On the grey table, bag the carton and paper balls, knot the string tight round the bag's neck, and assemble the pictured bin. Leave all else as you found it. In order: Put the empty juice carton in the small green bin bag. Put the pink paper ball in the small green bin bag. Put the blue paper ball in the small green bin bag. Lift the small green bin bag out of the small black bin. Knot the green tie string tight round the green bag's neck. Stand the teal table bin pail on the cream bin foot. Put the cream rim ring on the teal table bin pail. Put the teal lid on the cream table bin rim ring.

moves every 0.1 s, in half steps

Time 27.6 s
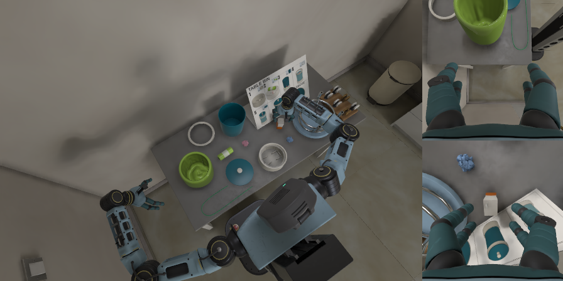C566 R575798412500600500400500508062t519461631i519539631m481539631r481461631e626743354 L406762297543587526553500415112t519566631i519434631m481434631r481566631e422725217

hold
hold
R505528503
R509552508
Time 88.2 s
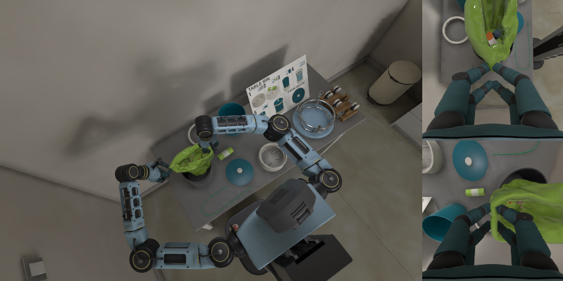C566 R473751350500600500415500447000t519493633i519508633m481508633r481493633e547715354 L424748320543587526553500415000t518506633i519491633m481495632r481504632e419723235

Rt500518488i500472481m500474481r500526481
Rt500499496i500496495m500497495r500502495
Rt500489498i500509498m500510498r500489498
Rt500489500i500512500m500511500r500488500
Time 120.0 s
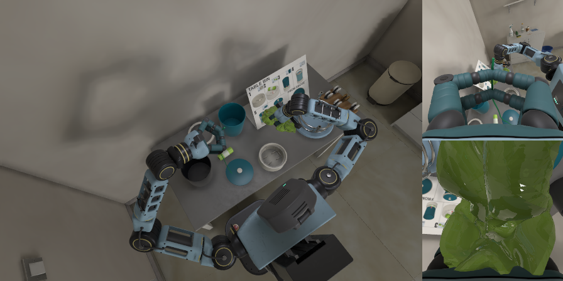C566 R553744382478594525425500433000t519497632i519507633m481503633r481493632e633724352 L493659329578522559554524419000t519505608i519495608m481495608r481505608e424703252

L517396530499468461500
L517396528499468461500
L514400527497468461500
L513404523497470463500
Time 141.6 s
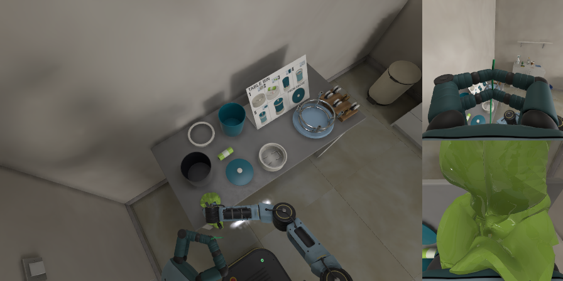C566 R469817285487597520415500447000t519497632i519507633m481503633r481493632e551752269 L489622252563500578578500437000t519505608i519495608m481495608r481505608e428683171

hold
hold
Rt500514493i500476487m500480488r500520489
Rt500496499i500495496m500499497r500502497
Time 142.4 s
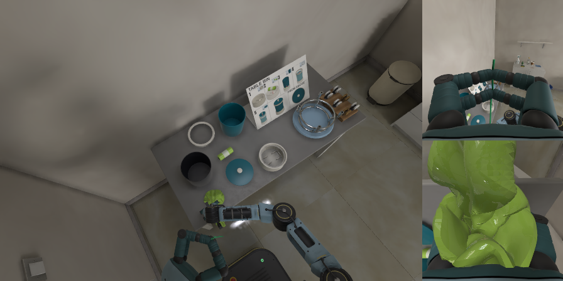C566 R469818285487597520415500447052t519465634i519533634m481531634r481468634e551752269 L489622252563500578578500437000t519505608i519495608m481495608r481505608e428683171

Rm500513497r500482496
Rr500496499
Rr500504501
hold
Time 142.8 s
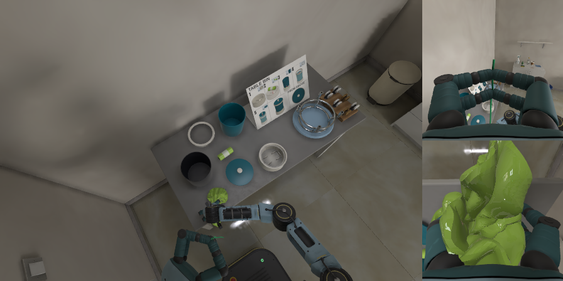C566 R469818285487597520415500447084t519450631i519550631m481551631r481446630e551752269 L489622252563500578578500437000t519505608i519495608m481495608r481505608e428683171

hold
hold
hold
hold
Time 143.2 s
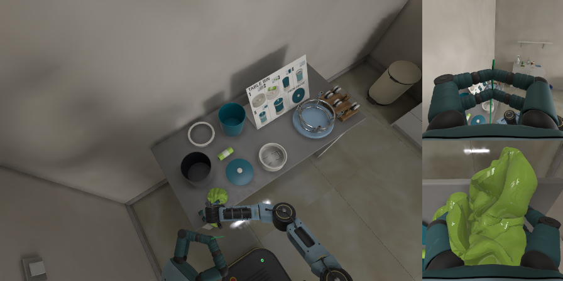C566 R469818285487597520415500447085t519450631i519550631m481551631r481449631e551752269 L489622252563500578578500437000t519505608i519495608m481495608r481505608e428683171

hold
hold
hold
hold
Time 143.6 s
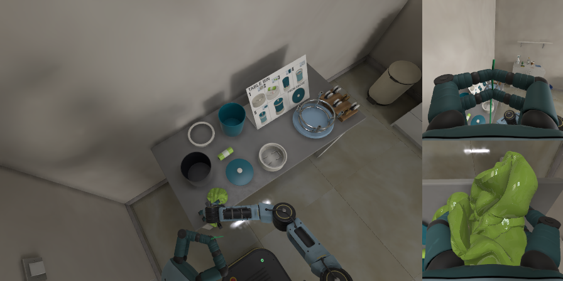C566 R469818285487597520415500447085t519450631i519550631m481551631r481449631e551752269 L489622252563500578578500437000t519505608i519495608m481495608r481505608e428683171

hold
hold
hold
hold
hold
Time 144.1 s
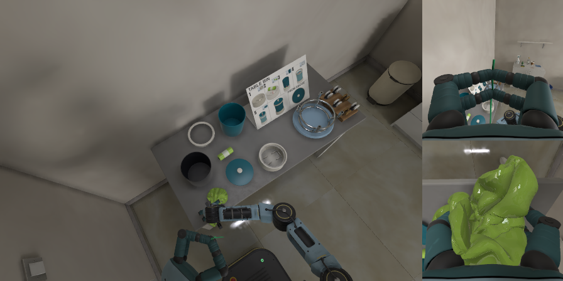C566 R469818285487597520415500447085t519450631i519550631m481551631r481449631e551752269 L489622252563500578578500437000t519505608i519495608m481495608r481505608e428683171

hold
hold
hold
hold
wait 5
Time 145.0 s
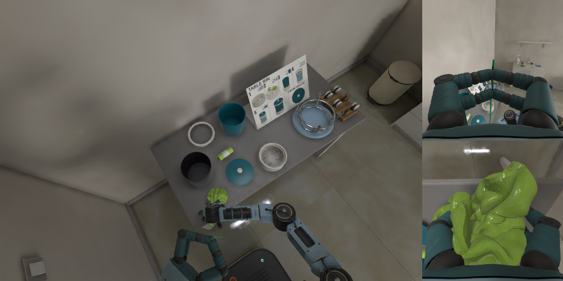C566 R469818285487597520415500447085t519450631i519550631m481551631r481449631e551752269 L489622252563500578578500437000t519505608i519495608m481495608r481505608e428683171

hold
hold
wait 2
R501484498
R499468496
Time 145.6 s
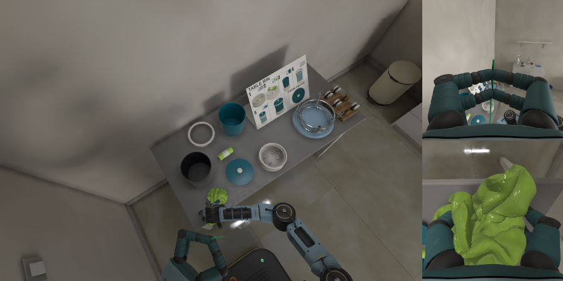C566 R469817285487597520415500447085t519450631i519550631m481551631r481449631e551752269 L489622252563500578578500437000t519505608i519495608m481495608r481505608e428683171

R497454497
R498446499
R497430505
R498414509
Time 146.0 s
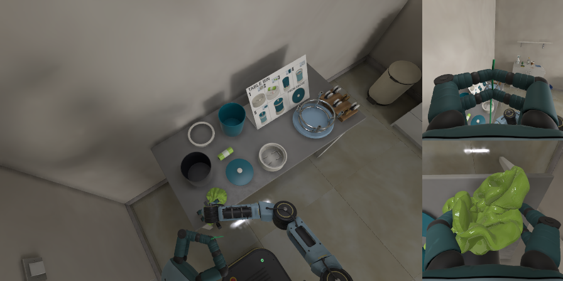C566 R468808285487597520415500447085t519450631i519550631m481551631r481449631e551749271 L489622252563500578578500437000t519505608i519495608m481495608r481505608e428683171

R497404511
R497400511
R497400511
R497404511e492452509
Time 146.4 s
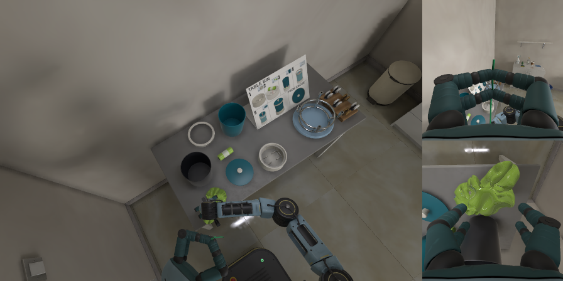C566 R467791287487597520415500447085t519450631i519550631m481551631r481449631e551742273 L489622252563500578578500437000t519505608i519495608m481495608r481505608e428683171

R500432508
R501464504
hold
hold
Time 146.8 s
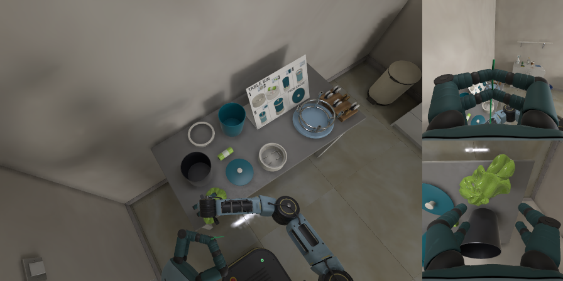C566 R467782288487597520415500447085t519450631i519550631m481551631r481449631e550737274 L489622252563500578578500437000t519505608i519495608m481495608r481505608e428683171

hold
hold
hold
hold
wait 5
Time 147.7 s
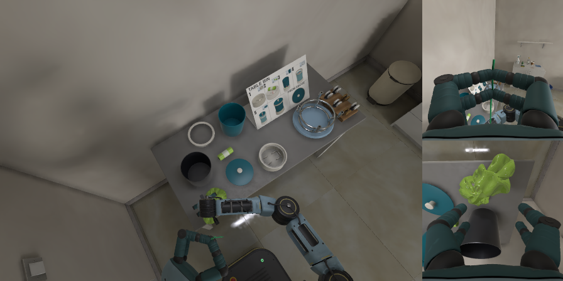C566 R467783288487597520415500447085t519450631i519550631m481551631r481449631e550737274 L489622252563500578578500437000t519505608i519495608m481495608r481505608e428683171

R502504491499514498500t500489500i500511500m500511500r500489500
R499512484497530497500t500484500i500516500m500515500r500485500
R498516478494540493500
R496516474494542493500
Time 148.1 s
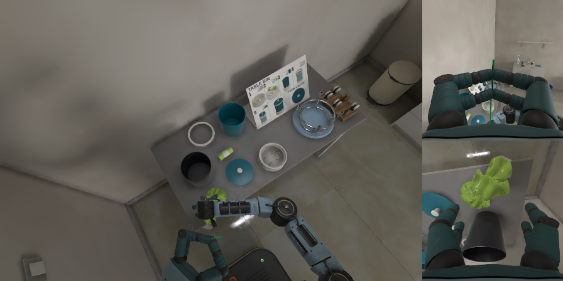C566 R466784286492598520409501460112t519435631i519564631m481564631r481436631e547738272 L489622252563500578578500437000t519505608i519495608m481495608r481505608e428683171

R499516475494544493500
R499516475494544493500
R499516475494544493500
R499516475494544493500
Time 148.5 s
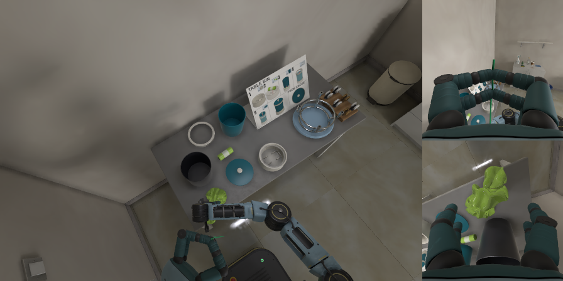C566 R466787282501599517401504485112t519433631i519567631m481566631r481434631e542739269 L489622252563500578578500437000t519505608i519495608m481495608r481505608e428683171

R499516475494544493500
R499518475494542493500
R498520478494542493500
R501526481494540493500
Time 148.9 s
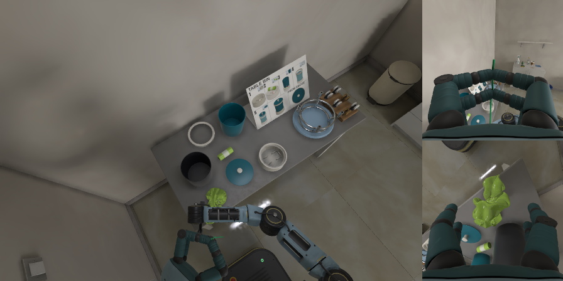C566 R466791278510599512401508511112t519433631i519567631m481566631r481434631e537740264 L489622252563500578578500437000t519505608i519495608m481495608r481505608e428683171

R500536485494528495500
R502546491
R503554495
R503558497
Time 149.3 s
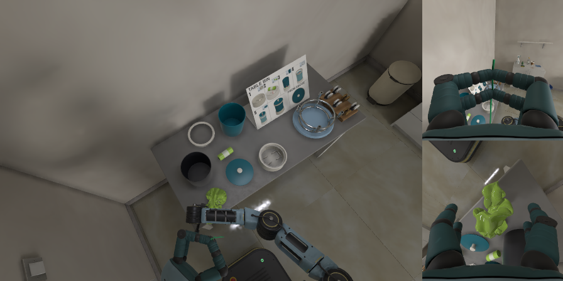C566 R465797276513599508403511523112t519433631i519567631m481566631r481434631e534743261 L489622252563500578578500437000t519505608i519495608m481495608r481505608e428683171

R503562497
R504562499
R506560500501498502500
R511552503501494502500
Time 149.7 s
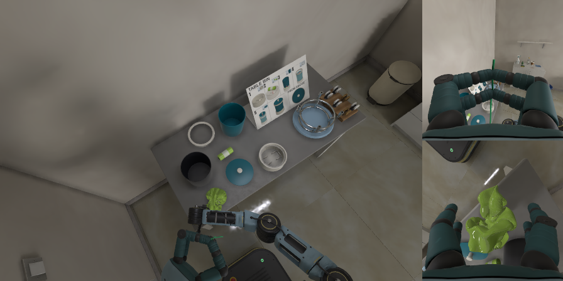C566 R465809276513599508403511523112t519433631i519567631m481566631r481434631e534748258 L489622252563500578578500437000t519505608i519495608m481495608r481505608e428683171

R523538506501484502500e520516513
R533524507500474500500e535512525
R542512507500466500500
R545504503500460500500
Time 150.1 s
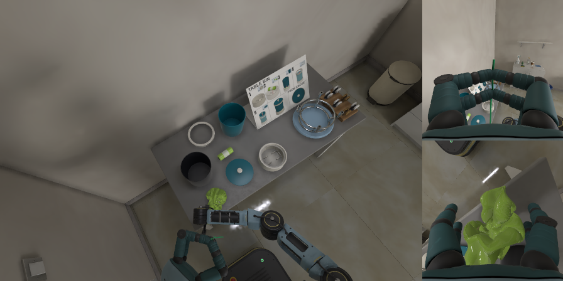C566 R470815277512599510401511510112t519433631i519567631m481566631r481434631e539750262 L489622252563500578578500437000t519505608i519495608m481495608r481505608e428683171

R544500502500456500500
R546500499500456500500
R546500501500456500500
R545500503499456498500
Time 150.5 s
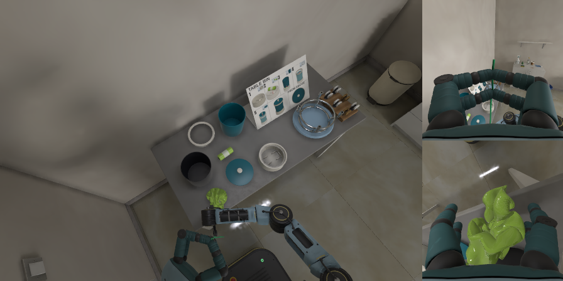C566 R477815277508599513402510483112t519433631i519567631m481566631r481434631e549752268 L489622252563500578578500437000t519505608i519495608m481495608r481505608e428683171

R543498506499456498500
R544498508499456498500
R543500510500456500500
R541500513498456501500
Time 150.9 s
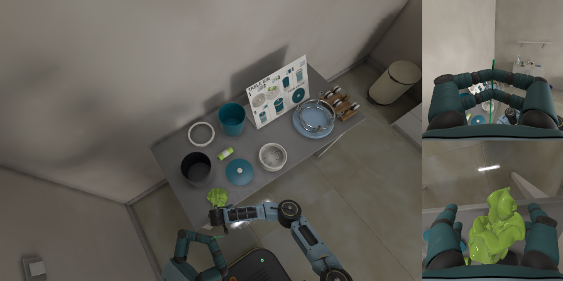C566 R485815279505599515410511458112t519433631i519567631m481566631r481434631e558752273 L489622252563500578578500437000t519505608i519495608m481495608r481505608e428683171

R542500515498456501500
R538498516499458498500
R526498511499470498500
R514498504
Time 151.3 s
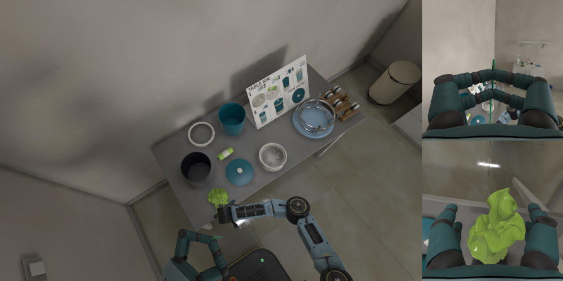C566 R491815282501599515423511437112t519433631i519567631m481566631r481434631e566751275 L489622252563500578578500437000t519505608i519495608m481495608r481505608e428683171

R504500501500496500500
hold
hold
hold
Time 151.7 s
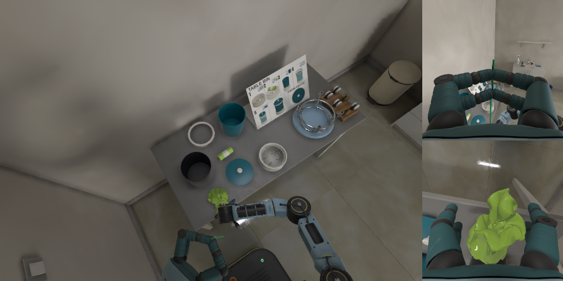C566 R491815282501599515424511435112t519433631i519567631m481566631r481434631e567751276 L489622252563500578578500437000t519505608i519495608m481495608r481505608e428683171

hold
hold
R496486495
R493472490e491484505
R490452488
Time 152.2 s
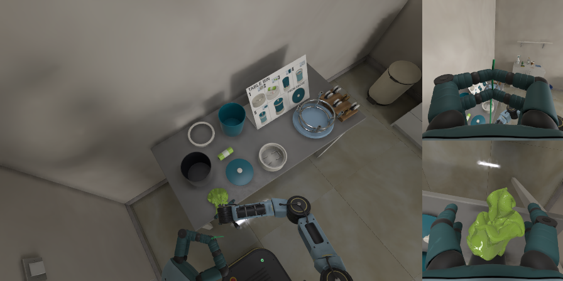C566 R490813281501599515424510435112t519433631i519567631m481566631r481434631e566750276 L489622252563500578578500437000t519505608i519495608m481495608r481505608e428683171

R493438492
R496422495
R498408499
R498398501
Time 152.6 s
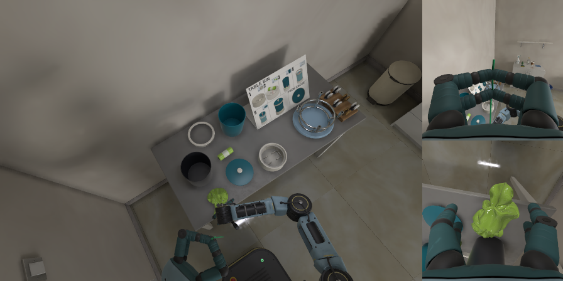C566 R489801280501599515424511435112t519433631i519567631m481566631r481434631e565745278 L489622252563500578578500437000t519505608i519495608m481495608r481505608e428683171

R500402500
R502432499
R502464499
hold
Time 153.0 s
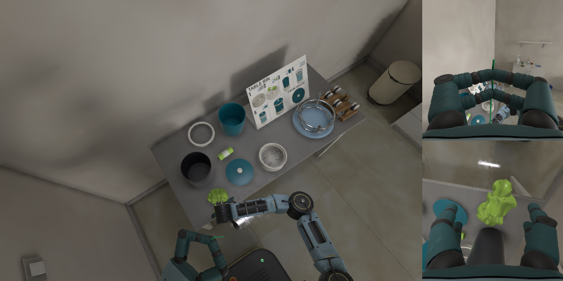C566 R489788280501599515424510435112t519433631i519567631m481566631r481434631e565740279 L489622252563500578578500437000t519505608i519495608m481495608r481505608e428683171

hold
hold
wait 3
R506494505492490507500t500509500i500491500m500491500r500508500
R511490509483478513500t500512500i500488500m500487500r500512500
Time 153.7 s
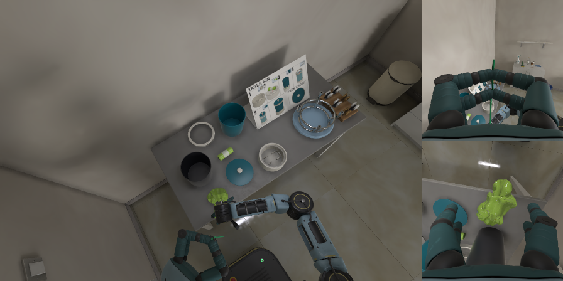C566 R489787281500599514425509434112t519436632i519565631m481564631r481435631e565740279 L489622252563500578578500437000t519505608i519495608m481495608r481505608e428683171

R516486512476470518500t500511500i500488500m500488500r500511500
R517484514474468518500t500510500i500489500m500488500r500511500
R517484514472468519500t500511500i500489500m500488500r500511500
R515484514472470519500t500510500i500489500m500488500r500511500
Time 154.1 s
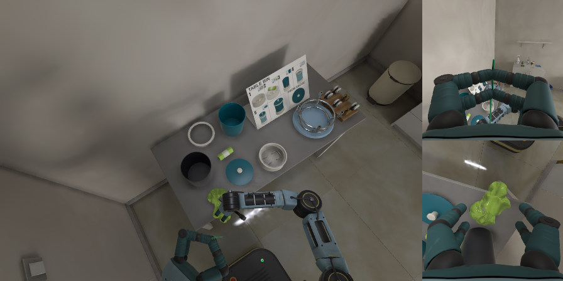C566 R491785283489599498439491421083t519451632i519550631m481549631r481450632e573741280 L489622252563500578578500437000t519505608i519495608m481495608r481505608e428683171

R515486514474470518500t500510500i500489500m500488500r500510500
R514486513474470518500t500510500i500489500m500488500r500510500
R516484512474468518500t500511500i500489500m500488500r500511500
R515484510472468519500t500511500i500489500m500488500r500511500
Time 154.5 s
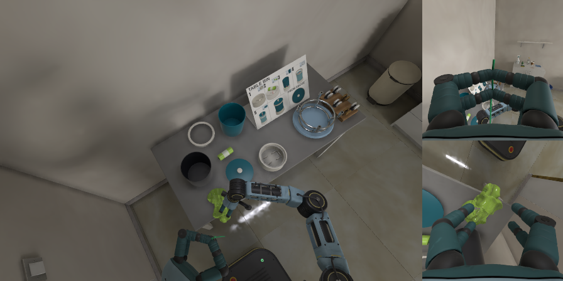C566 R493783285481596481454474415061t519462632i519539631m481537631r481460632e578742280 L489622252563500578578500437000t519505608i519495608m481495608r481505608e428683171

R517484508472468519500t500512500i500488500m500488500r500511500
R516482506474470518500t500513500i500488500m500488500r500512500
R518480503475470520500t500506499i500489499m500494499r500512499
R520480503475472522500t500505499i500494499m500495499r500506499e506504498
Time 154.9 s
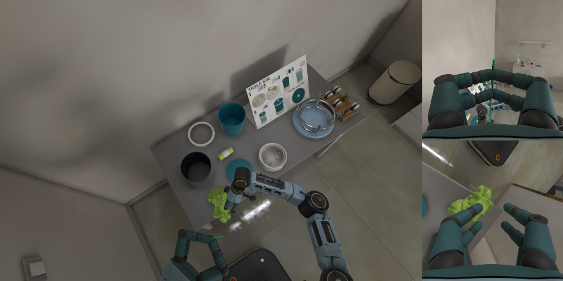C566 R496780286476589461474456414033t519477632i519526632m481523631r481473632e579744280 L489622252563500578578500437000t519505608i519495608m481495608r481505608e428683171

R521478500477476528500i500498499e516506497
R522478498481480533500t500506498i500494498m500493498r500506498e526510496
R524478495482484537500t500501500i500498500m500499500r500503500
R525476493480484537500t500503499i500494499m500495499r500507499
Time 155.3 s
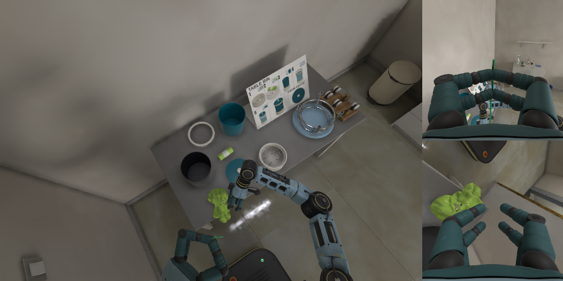C566 R499775286467576444498441420022t519482630i519519630m481518630r481480630e584745279 L489622252563500578578500437000t519505608i519495608m481495608r481505608e428683171

R527476492480484537500t500498501i500502501m500502501r500498501
R526474490480484537500i500501501r500499501
R525474486480484537500
R525472484480484537500
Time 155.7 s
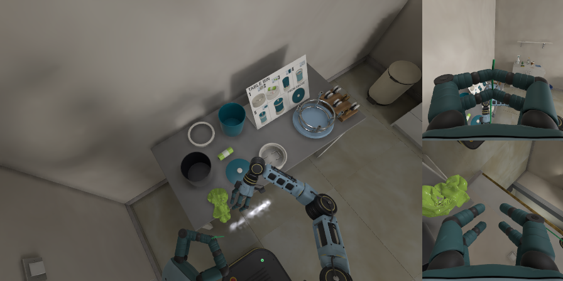C566 R503771284458562434517434427023t519480631i519520631m481519630r481480631e589749277 L489622252563500578578500437000t519505608i519495608m481495608r481505608e428683171

R525472484480484537500
R522474483480486537500
R522476481480488537500
R519474480482492539500
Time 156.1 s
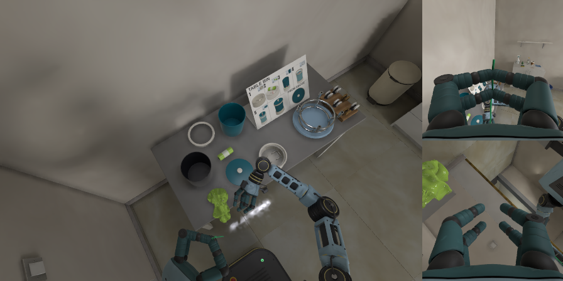C566 R507766281452541422541432439024t519480631i519520631m481520631r481480631e592753275 L489622252563500578578500437000t519505608i519495608m481495608r481505608e428683171

R518474478485498540500e530520483
R518474476489506541500
R516474477489510541500
R515474475490510543500
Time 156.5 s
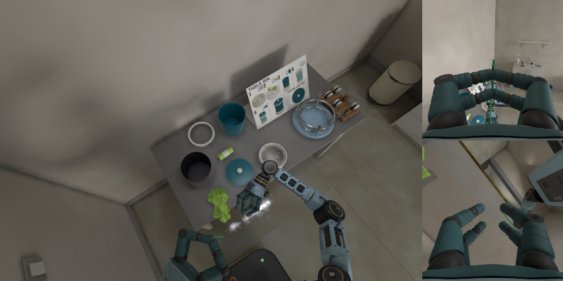C566 R510762278445524420554438444024t519480631i519520631m481520631r481480631e599757271 L489622252563500578578500437000t519505608i519495608m481495608r481505608e428683171

R513476473490510543500
R510478472490510543500
R509478472488510543500e519548457
R506478471488510543500e506558450
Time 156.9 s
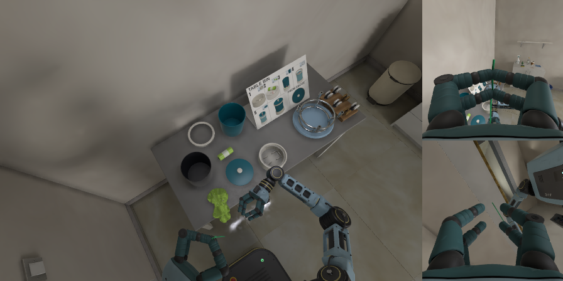C566 R512757274436504423565450443024t519480631i519520631m481520631r481480631e605763265 L489622252563500578578500437000t519505608i519495608m481495608r481505608e428683171

R502478470490512543500e494564445
R500480471492514542500e491564440
R498482471494520537500e493562433
R498482471498526534500e497560426
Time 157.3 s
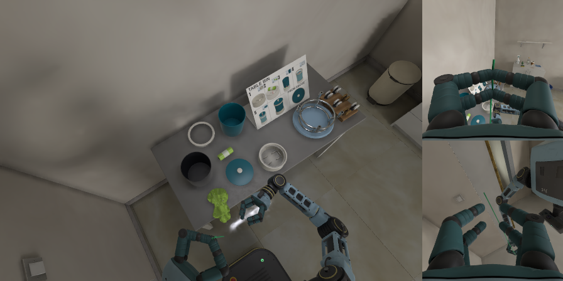C566 R512752269431480430572466439024t519480631i519520631m481520631r481480631e605774255 L489622252563500578578500437000t519505608i519495608m481495608r481505608e428683171

R495482470500532529500e497556418
R493484471500534529500e489556412
R491484469500536529500e479554406
R487486470500534529500e467550401
